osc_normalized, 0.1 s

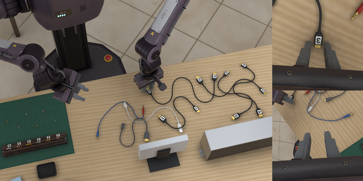R 470 -61 216, 6 50 -86, 71 -63 -31, 26. L 432 211 18, 0 0 -100, 17 -98 0, 24. Camera 1206 -150 1686, -42 17 -89, 34 94 2

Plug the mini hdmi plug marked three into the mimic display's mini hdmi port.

[0.000, 0.000, 0.000, 0.000, 0.000, 0.000, 0.53, 0.002, 0.002, -0.002, 0.000, 0.000, 0.000, 0.56]
